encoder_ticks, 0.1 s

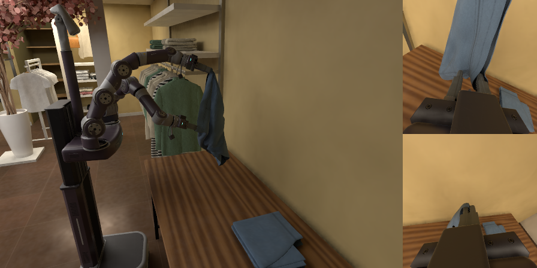R joints -21 26 0 58 -48 41 27, 677 -72 736, 92 -17 -36, -1 -92 40, 3. L joints -48 44 13 73 92 -55 -45, 592 -122 420, 88 24 -40, 33 -93 18, 33. Torso joints 865. Base. Camera 414 -1397 877, 15 92 -36, 99 -17 -1
1811,2347,2052,2702,1505,2513,2355,3,1506,2552,2193,2880,3099,1426,1535,33,865,0,0,2048

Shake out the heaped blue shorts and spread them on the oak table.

1811,2346,2053,2704,1502,2512,2359,2,1510,2571,2187,2861,3101,1421,1527,30,865,0,0,2048
